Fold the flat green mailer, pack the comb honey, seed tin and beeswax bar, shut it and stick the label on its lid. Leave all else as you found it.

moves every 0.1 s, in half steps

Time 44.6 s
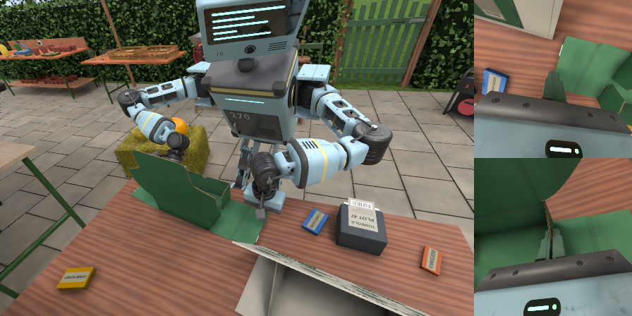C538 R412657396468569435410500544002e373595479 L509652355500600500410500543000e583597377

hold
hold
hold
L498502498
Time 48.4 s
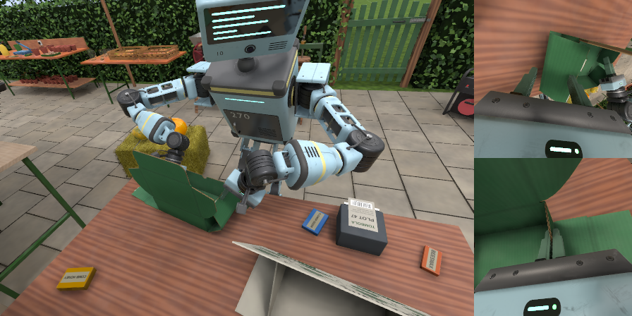C538 R412657396468569435410500544002e373594478 L482641366456587523424451542068e578604377

L461518512509498515512
L448524523509500515500
L443528527507500513500
L447526525503500508500
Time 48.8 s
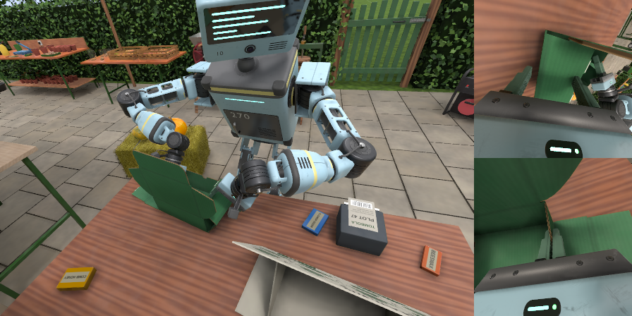C538 R411657396468569435410500544002e373594478 L472646371447580529430440538080e574611378

L456522522500500504492e472508499
L462522521496500502500
L470520515488500495485
L479520512483498488500
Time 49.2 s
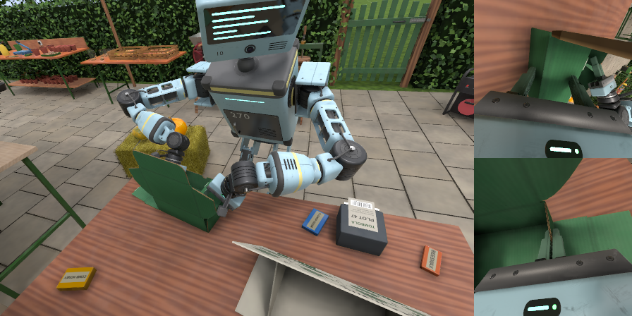C538 R411657396468569435410500544002e373594478 L464649375446580525430441540066e568611378

L487522509478498482493
L496526504474498479500
L498530504470498477491
L500538504470496477500
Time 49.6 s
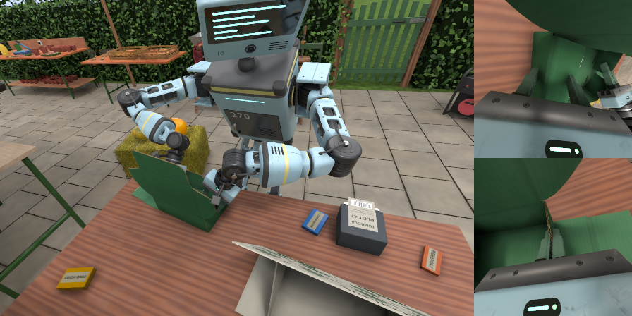C538 R411657396468569436410500544002e374594478 L463651376456590508423458548055e563606377

L502546502470494475490
L504558500470494473490
L506568499469494471488
L510580497469492467500e445496505
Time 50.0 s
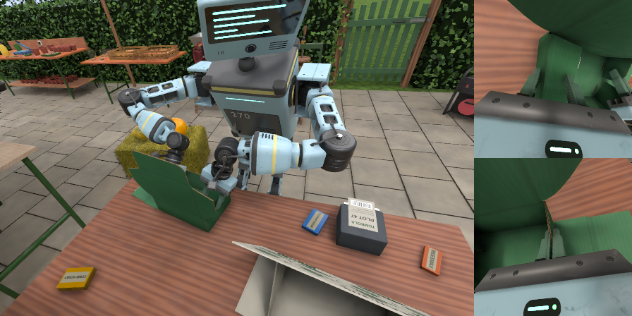C538 R411657396468570436410500544002e374594478 L463650376464592488418474551048e558601376

R494506495500500500500 L495504493500500500500
L495506493512504503500
hold
L498512504497500494505
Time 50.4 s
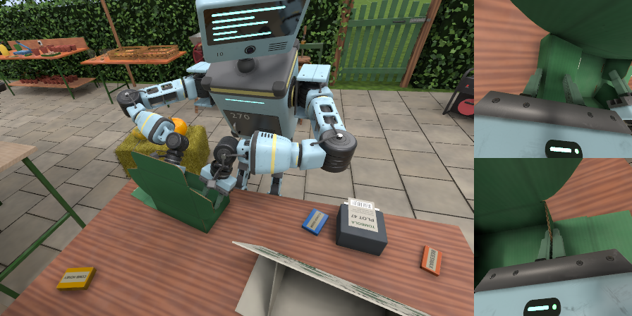C538 R411657395467569436411500545002e373595479 L463649374464592485417476551042e559600376

hold
hold
hold
R502508498496498502500
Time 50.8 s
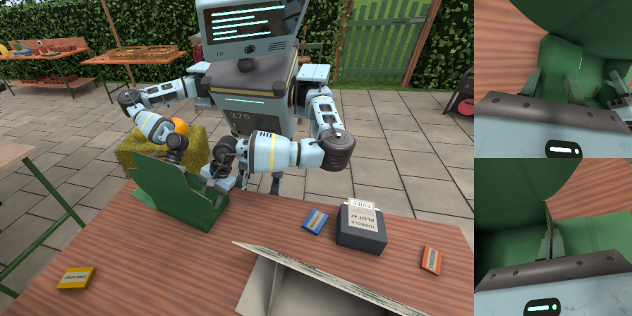C538 R411657395467569436411500545002e373594478 L462649375464592484417476551047e559600376

R502512498492498503500
hold
R502510498494500503500
hold
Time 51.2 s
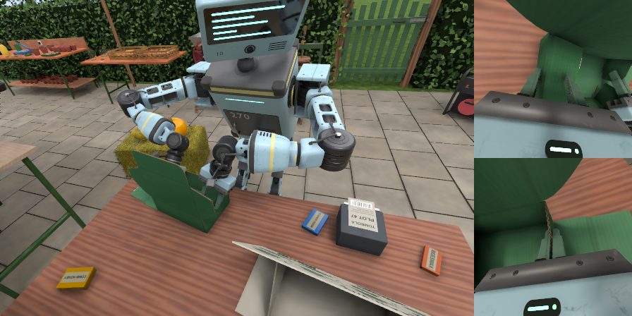C538 R411657395467568435411500545002e373595479 L462649375464592484417476551047e559600376

hold
L502508496510506505474
L507506493519510516491
R502510496 L507504489520510520500
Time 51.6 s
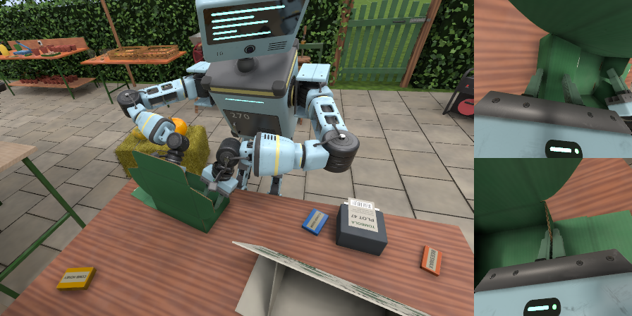C538 R411657395467568435411500545002e373595478 L463649374461591490419471552039e563602376

L505502488520510520518
L509496485522510520500
L516494483522510518512
L524490480521508514500
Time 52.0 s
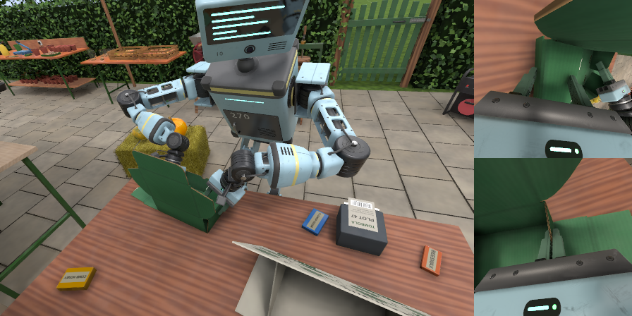C538 R411657395467568435411500545002e373595478 L465648372446584510430449551064e571608377

L530488477521504508503
L539488472520502500500
R498512498494500503500 L543488470517500494496
L547484470513500487500
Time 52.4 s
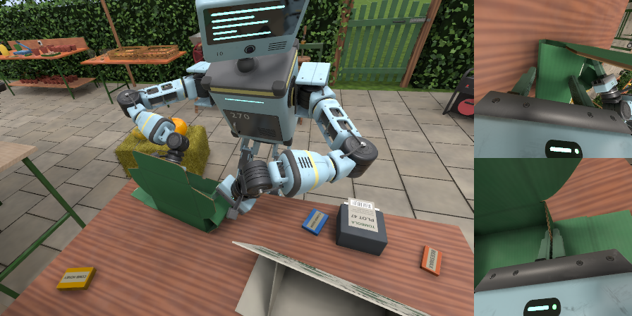C538 R411657395467568435410500544002e373595478 L473645366445580523432441544063e576609378

L543484472510500483500
L526490480505500486500
hold
L500502500
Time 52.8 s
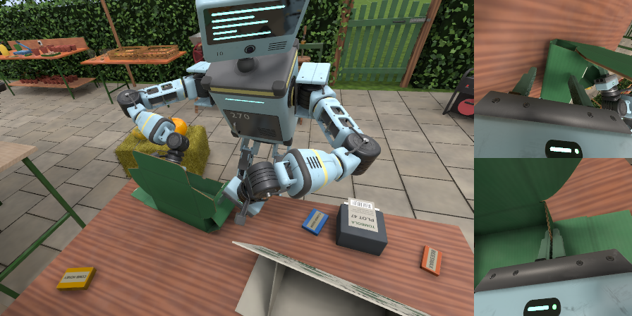C538 R411657395468568434410500544002e373595478 L480643362452584527427445541063e576606377

hold
L498502500500500500503
R498510498491500505500 L496502504500500498500e498492500
R498510498487500507500 L493504509498498498504
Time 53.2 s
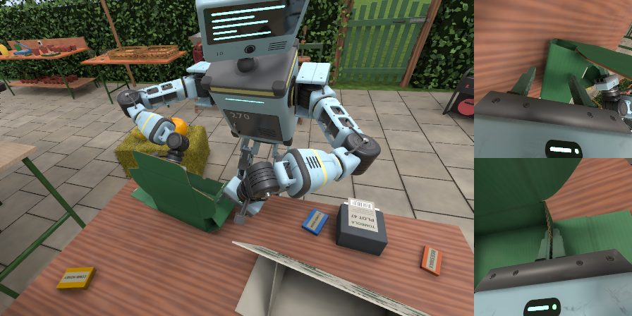C538 R411657395467568434410500544002e373595478 L479643363453584527427446541066e576606377

R498510498487500507500 L489504513
R496514498487502507500 L485508515500498500507
R496514498487502507500 L472512517504500502500
L460518522505500507504
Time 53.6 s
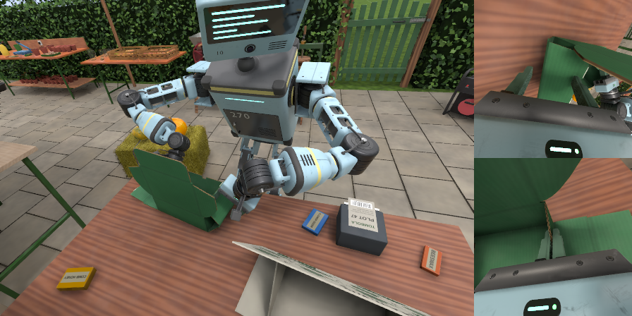C538 R411656395467566432410500544002e373595479 L476644366452584526427445540077e574606377

L454522524505500509500
L454522524503500508496
L458522522499500506500
L462522521494500503492
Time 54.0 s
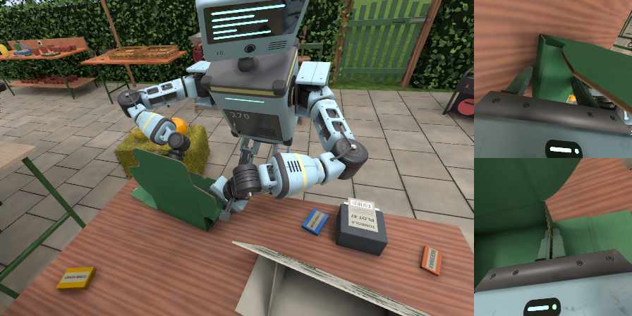C538 R411656395467565432410500544002e373595479 L466649372447580528430440539077e569611378

L468520517486500499500e480494498
L476518516478498494495
L485516511473498487500
L491516507473498485500
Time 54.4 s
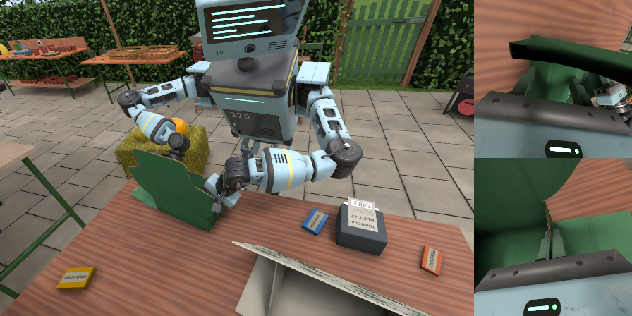C538 R411656395467565432410500544002e373595479 L462652375449585517428448545065e565608377

L496512504483498490500
L498508502494500497500
hold
hold
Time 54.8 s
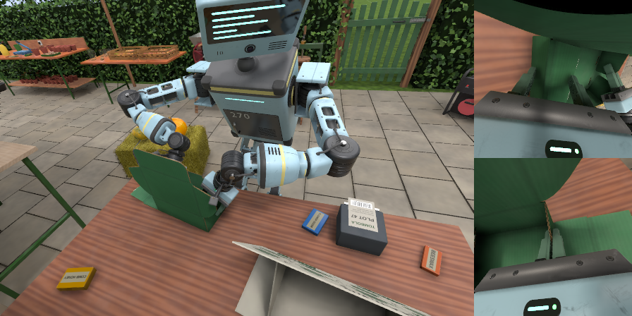C538 R411656395467566432410500544002e373595479 L461653375454589507425458550065e563606377

R498514498498500502500
R500514498508500497500 L498504500502500500495
R502512500509500495500 L498504500496500496500
R504510502509498495500 L498506500493498493490
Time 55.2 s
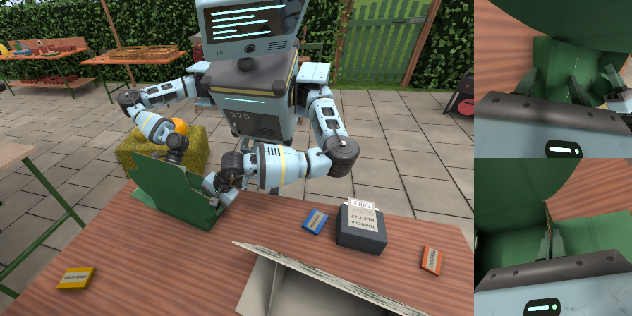C538 R411657395468569435410500544002e374595478 L461654375455589507424458550061e562606377

R506510503 L498510500487498491500
L496512502485498491500
L496510502491498493500
hold
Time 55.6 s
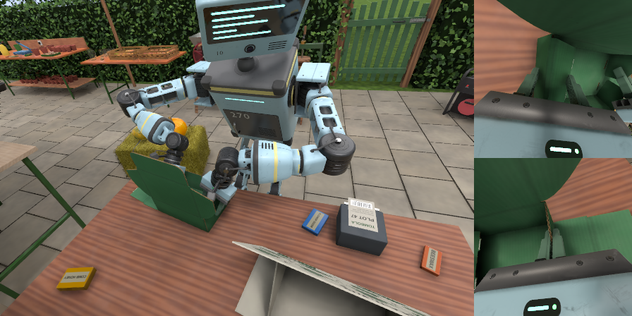C538 R411657395468569436411500545002e374594478 L462655375461592497421469552054e560604376

hold
L500516500491498491490
L502524498481496484490
L502528498478494482490
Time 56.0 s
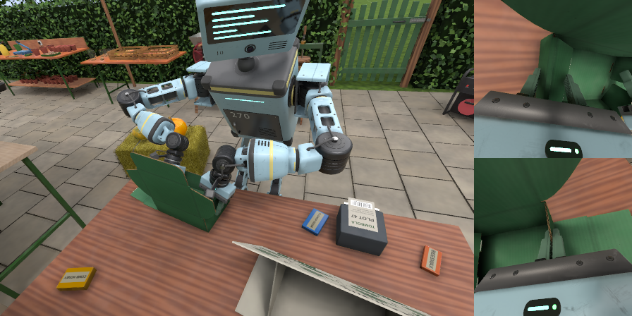C538 R411657395468569436411500545002e374594478 L462656374467594488418478552047e557603376

L504534496478494480500
L506540497476494478500e455494506
L509546495474494477500e453496508
L511550493476494478494e459502508
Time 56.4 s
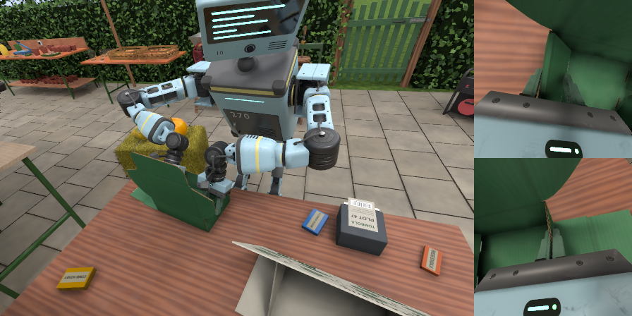C538 R411657395468569435410500544002e374594478 L462658374480593469413498550043e549599377

L515550493480496480490
L517550494484500482500
L517546494487500485490
L517542494493498487490
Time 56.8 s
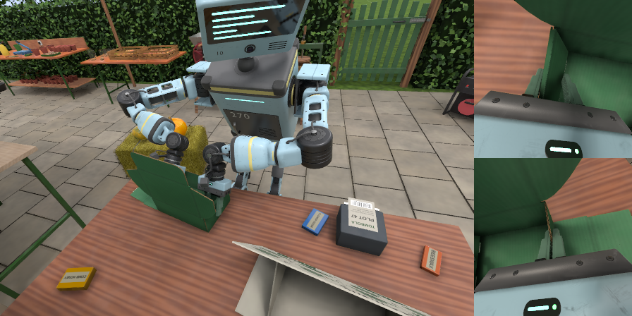C538 R411657395468569435411500545002e374595478 L464659373485589457413509549037e546598378

L517536494497498490490
L519534492501498492490
L519528492503498494490
L517526494502498500490
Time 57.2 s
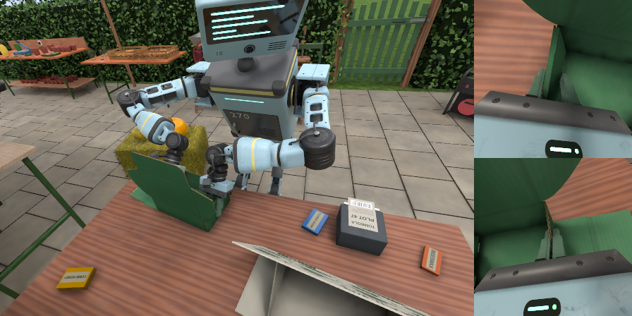C538 R411657395468569435410500544002e374595478 L464660372482589458413505549030e548599377

R504510502506498497500 L513522493504498504490
L513520493502498500490
R502510500 L511518495501498494490
L509518495501498494490
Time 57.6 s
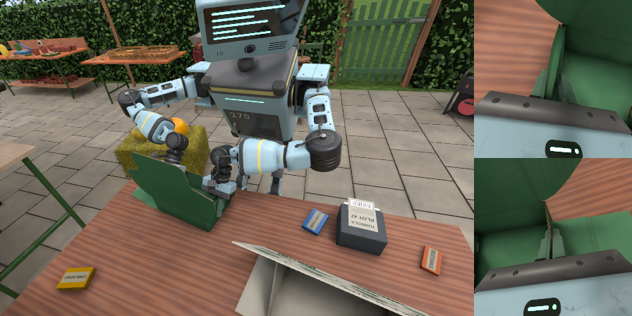C538 R411657395469570436410500544002e374594478 L465661372477588459413500548023e552601377

L509516495501500494490
L506516497501500494490
L504514496501500494514
L500516500503500490500
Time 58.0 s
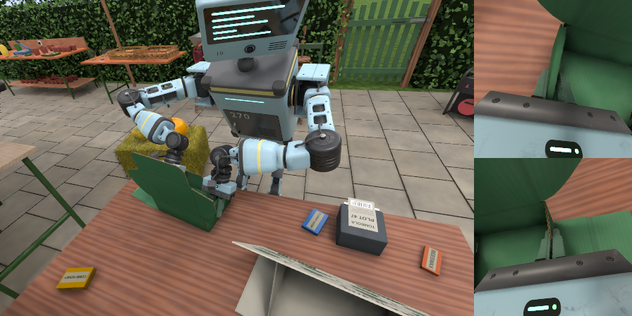C538 R411657395469570436410500544002e374594478 L465661372478588459412501548019e552601377

L494518503504500480517
L498520500500498478500
L500518498494500483490
L504516496491500489490
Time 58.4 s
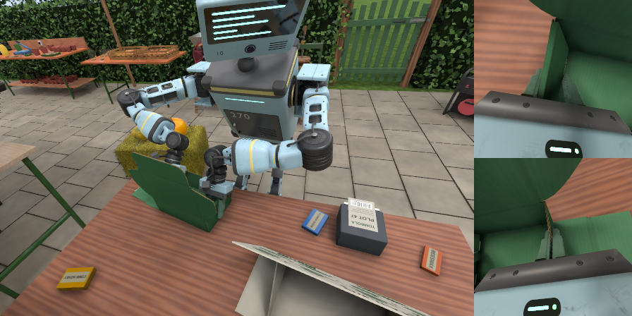C538 R412657395469570436410500544002e374594478 L465662373487590458413509548039e546600378

L507514495495500491490e492494501
L511512493497498494490
L511508491496498498490
L509506493500498504490
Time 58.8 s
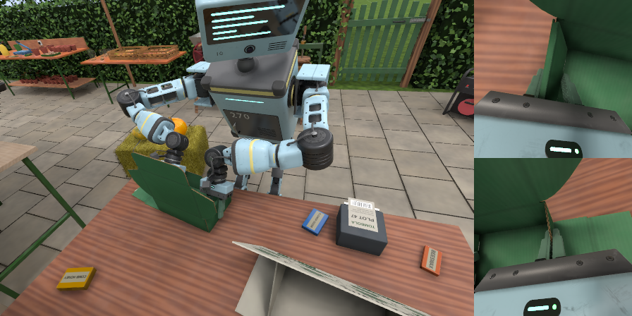C538 R412657395469570436410500543002e373594478 L465663372486590458413509549035e547599378

L507504495501498510490
L507504495501498510490
L507504493498500504490
L505506494496500500490
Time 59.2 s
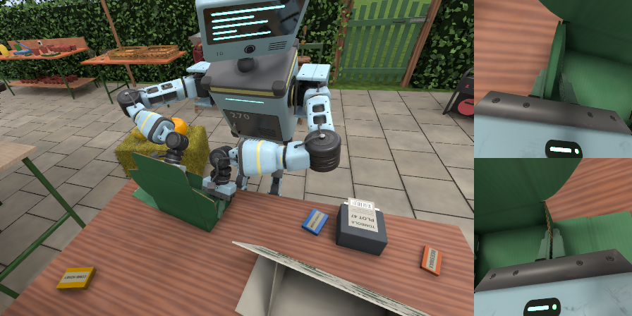C538 R412657395470571436410500543002e373594478 L465662372479590461412500548025e551601377

L505506494496500498490
L502506496496500498490
L502506496496500498490
L500506496496500500490
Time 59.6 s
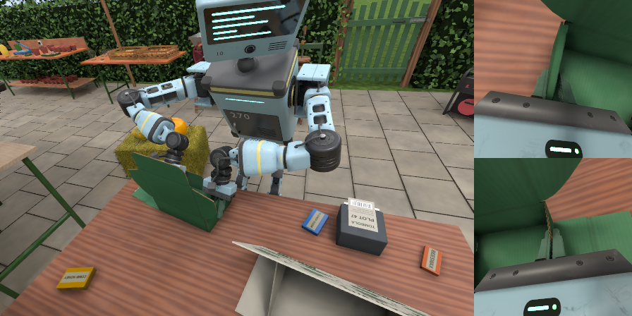C538 R412657395469571436410500543002e374594478 L466662372479590461412501548019e551601377

L500506498496500500490
L498506498496502500491
L498506498496502500492
L496506500496502500492
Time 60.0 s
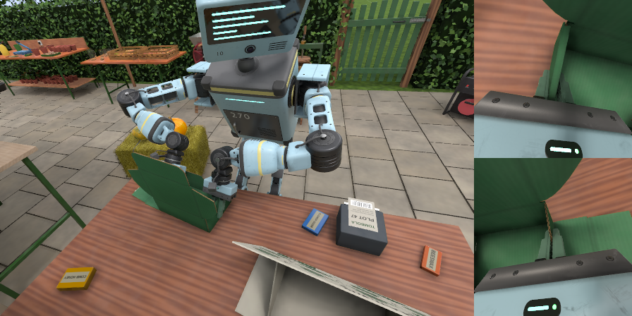C538 R412657395469571436410500543002e374594478 L466662372479590461412501548015e552601377

L496506500
L494506499498502500500
hold
L494504501498500500496
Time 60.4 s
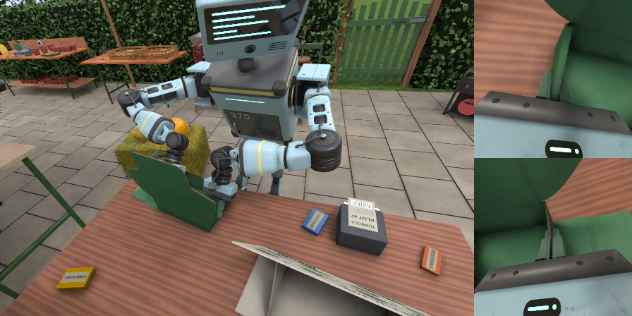C538 R412657395469571436410500544002e374594478 L467662372480590460412502548010e552601377

L494504501498500500495
L494506501500502502500
L494506503504502504500
L494506503505502507500
L494506503507502509500
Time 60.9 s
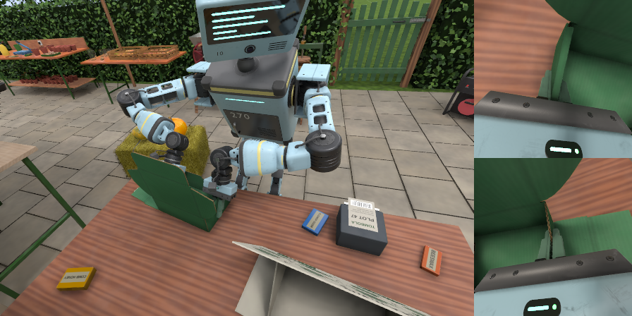C538 R411657395469571436410500544002e374594478 L467662372480589460412501547008e552601377

L494506503509502511500
L496504504509502511500
L498504502
L498504502505504509500
L500504502503504506500
L500504500500504502500
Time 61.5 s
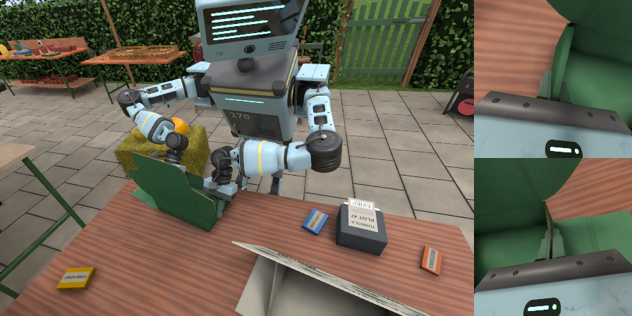C538 R411657395469571436410500544002e373594478 L467662372479589460412500547009e552601377

hold
L500504500500502502500
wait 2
L500512500500502504500
L498518500499502506505e506506501
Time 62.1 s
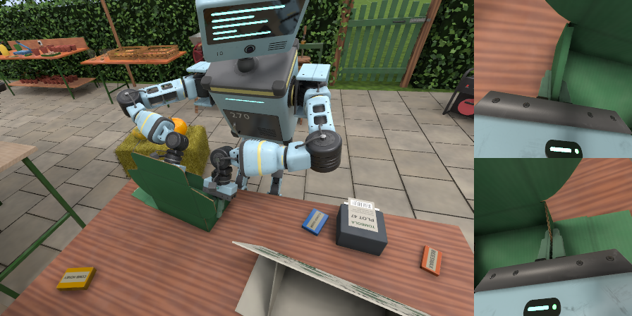C538 R411657395469571436410500544002e374594478 L467662372480589460412501547008e552601377

L498526500497504506500
L496532500497504506508
L496540500497504506500
L496544500
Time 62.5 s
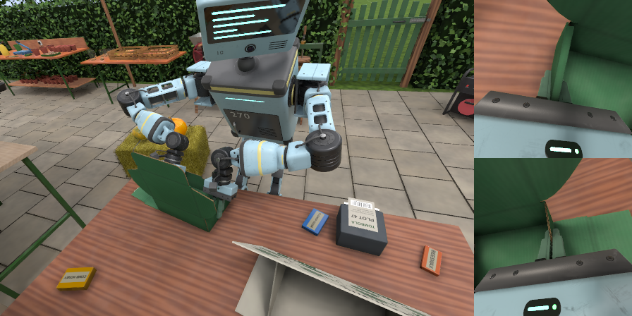C538 R411657395469570436410500544002e374594478 L466663372479589459412501547009e552601377

L496544500499504506500
L496542500
hold
hold
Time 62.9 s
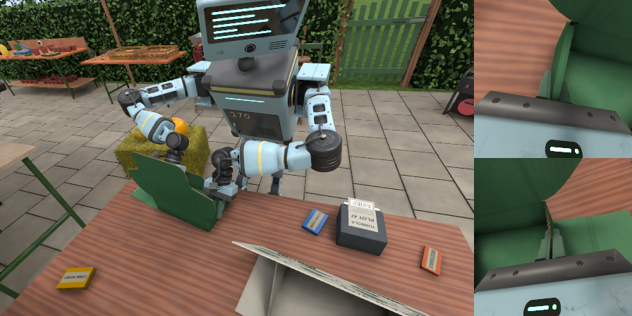C538 R411657395469570436410500544002e374594478 L466663372478589459412500547010e552601377

L496544500
L496546500
L496548500
hold
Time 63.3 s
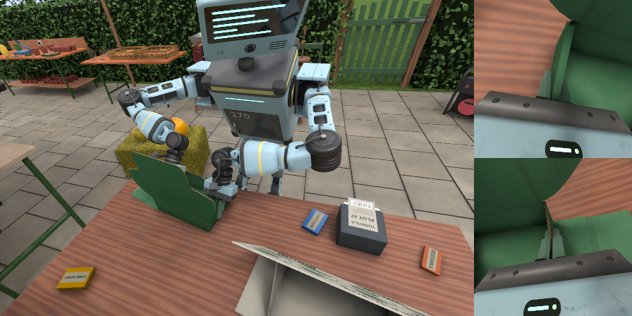C538 R411657395469570436410500544002e374594478 L466663372478589459412500547010e552601377

hold
L496550500
L496554500
hold
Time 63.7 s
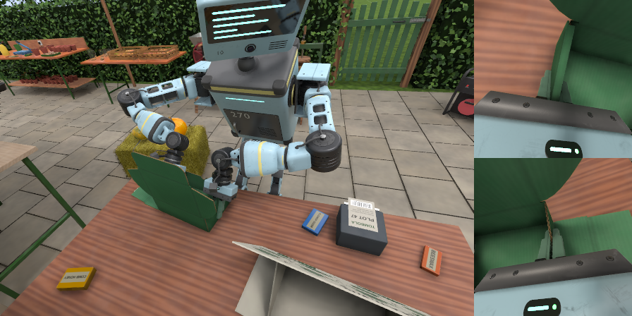C538 R411657395469570436410500544002e374594478 L466663372479589459412500547010e552602377

hold
hold
L496546498497504506492
L498538498
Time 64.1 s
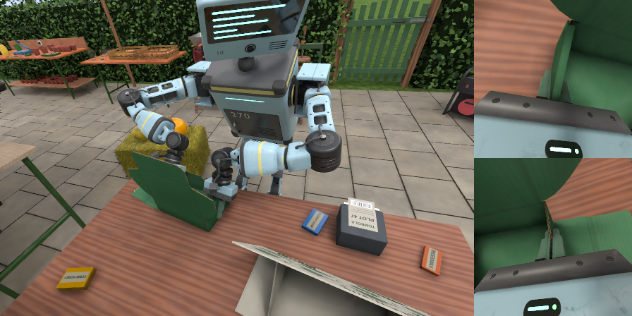C538 R411657395469570436410500544002e374594478 L466663372479589459412501547009e552602377

L498530498498504504500
L498522498
L498514498
L500506498496504504500
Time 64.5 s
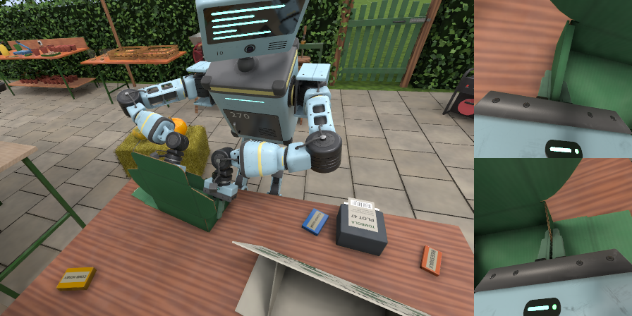C538 R411657395469570436410500544002e374594478 L467663372479589459412501547009e552602377

hold
hold
R500506500504500496510 L500506500498504504500
R500502500504500496509
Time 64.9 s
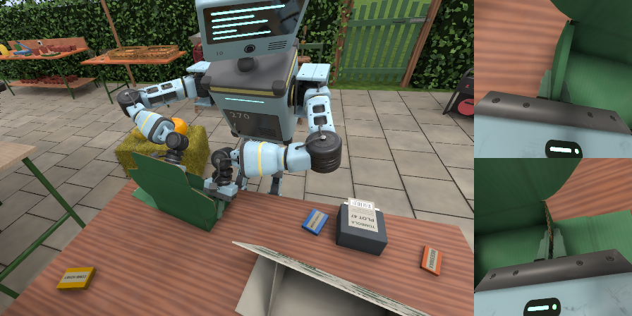C538 R412657395469571437410500544011e374594478 L466663372478589460412501548009e552602377

R500486500 L500508500
R502464500 L502510498500500502500
R501444506
R497432510504500498500 L502508498
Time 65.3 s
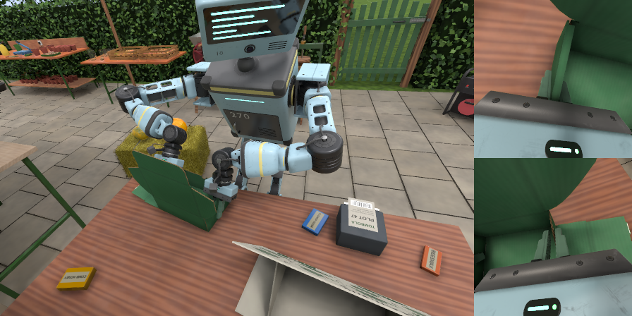C538 R412650396470572437410501544011e373590480 L466663372477589460413500549009e553602377

R484442521511500495500
R469462533519502492496e488462541
R455480546525504488500 Le500498500
R449494553529504487490
